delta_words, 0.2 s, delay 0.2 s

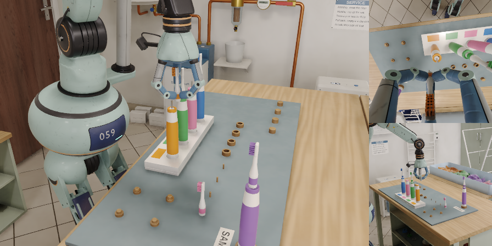R -15 284 726, 1 100 -1, 83 0 55, 8, tips 0 -13 132, 10 6 132, -9 5 132. Base. Camera 486, 0 43 90, 100 0 0

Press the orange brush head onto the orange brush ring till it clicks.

R left 16 up 3 away 24 tipaway 1 cw 1 close 8t500510493i487492489m515491488
